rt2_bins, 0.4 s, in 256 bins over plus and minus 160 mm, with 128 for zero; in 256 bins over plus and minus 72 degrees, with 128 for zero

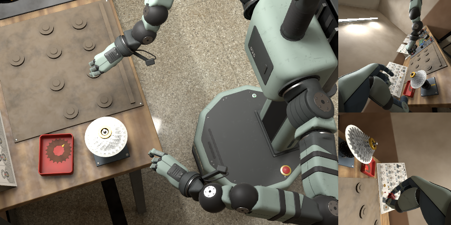R 599 -127 1036, 51 -25 -82, 79 51 33, 3, tips 13 30 104, 13 54 105, 5 38 54, -8 36 48. L 509 232 1120, 27 -39 -88, -50 73 -47, 38, tips 13 -5 96, 13 -75 97, 5 -36 62, -8 -34 56. Base. Camera 625 597 2453, -13 -35 -93, -95 31 1

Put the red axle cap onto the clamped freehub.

0 130 149 141 112 112 147 255 128 128 128 128 128 128 128 128 128 128 128 128 128 128 128 128 128 128 135 128 128 128 128 128 128 128 128 128 128 128 128 128 128 128
